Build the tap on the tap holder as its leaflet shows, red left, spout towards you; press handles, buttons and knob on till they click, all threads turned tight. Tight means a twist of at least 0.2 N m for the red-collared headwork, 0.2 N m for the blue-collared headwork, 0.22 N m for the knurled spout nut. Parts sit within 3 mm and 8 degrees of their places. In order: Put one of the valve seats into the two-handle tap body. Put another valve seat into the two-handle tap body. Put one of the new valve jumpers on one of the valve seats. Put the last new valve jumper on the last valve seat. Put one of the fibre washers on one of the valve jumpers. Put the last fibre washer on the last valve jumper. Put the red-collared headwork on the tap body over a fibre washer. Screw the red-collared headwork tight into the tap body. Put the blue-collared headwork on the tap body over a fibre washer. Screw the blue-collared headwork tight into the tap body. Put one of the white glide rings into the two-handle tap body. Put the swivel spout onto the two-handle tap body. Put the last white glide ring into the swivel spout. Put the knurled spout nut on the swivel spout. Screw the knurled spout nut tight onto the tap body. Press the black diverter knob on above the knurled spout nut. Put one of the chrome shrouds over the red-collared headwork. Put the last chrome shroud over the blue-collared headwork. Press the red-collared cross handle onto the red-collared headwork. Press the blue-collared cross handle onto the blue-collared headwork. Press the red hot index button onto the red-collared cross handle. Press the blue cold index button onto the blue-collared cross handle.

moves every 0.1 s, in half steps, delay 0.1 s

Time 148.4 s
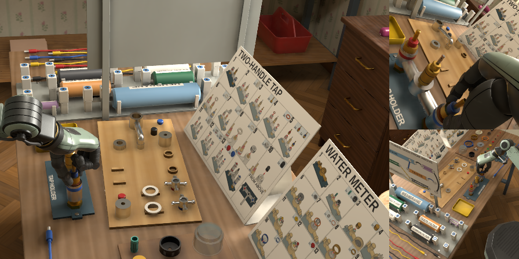C533 R447707508503600504566495575009t517535649i524573650m508554584r487550574e346671487

Rt504499499i498502500
Rt502496499i498504500
Ri499505499
Rt495498500i504503500
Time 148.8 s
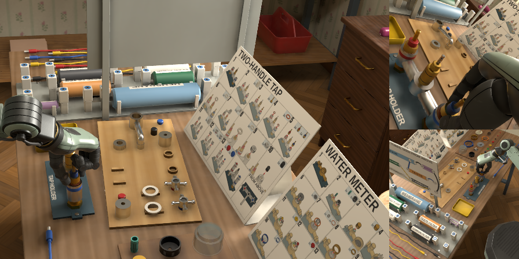C533 R447707508503600504566495575014t521532648i521577650m508554584r487550574e346671487

Rt488501500i512499500
Rt483506500i516494500
Rt485509500i514491500
Rt494510500i506490499
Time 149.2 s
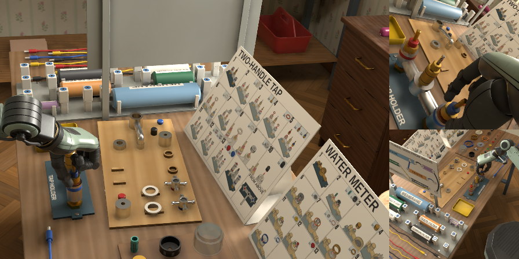C533 R447707508503600504566495575011t507534649i535575650m508554584r487550574e346671486

Rt505513500i497488498
Rt512515498i492485495
Rt514510499i492488496
Rt514509499i493489496
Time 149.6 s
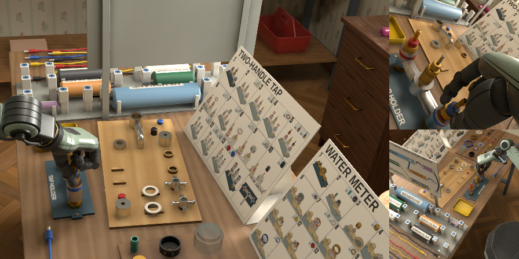C533 R447707508503600504566495575000t505542649i537566650m508554584r487550574e346671487

Rt514509498
Rt514510497i493489495
Rt515512496i493488494
Rt515513496i492488494
